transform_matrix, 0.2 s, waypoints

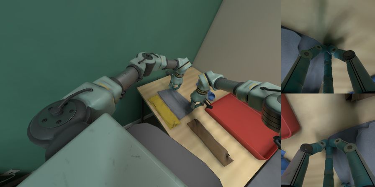R 593 -15 28, 5 -13 -99, -34 93 -14, 1, tips 0 -7 148, 8 5 148, -6 7 148. L 669 183 18, 11 5 -99, 90 42 12, 1, tips 0 7 149, 8 -5 148, -8 -5 148. Base. Camera 86 50 590, 49 41 -77, 64 -77 0
right matrix: -0.938 -0.343 0.046 0.593 -0.346 0.929 -0.129 -0.015 0.002 -0.137 -0.991 0.028; gripper: 0.001; thumb: 0.000 -0.007 0.148; index: 0.008 0.005 0.148; middle: -0.006 0.007 0.148
left matrix: -0.427 0.897 0.112 0.669 0.904 0.423 0.052 0.183 0.000 0.123 -0.992 0.018; gripper: 0.001; thumb: 0.000 0.007 0.149; index: 0.008 -0.005 0.148; middle: -0.008 -0.005 0.148
base: 0.000 0.000 0.000

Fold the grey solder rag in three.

right matrix: -0.938 -0.343 0.045 0.593 -0.346 0.929 -0.129 -0.014 0.002 -0.137 -0.991 0.028; gripper: 0.000; thumb: 0.000 0.006 0.140; index: -0.007 -0.004 0.138; middle: 0.008 -0.004 0.138
left matrix: -0.427 0.896 0.120 0.667 0.904 0.424 0.050 0.184 -0.006 0.130 -0.992 0.017; thumb: 0.000 -0.008 0.141; index: -0.008 0.004 0.138; middle: 0.009 0.005 0.138
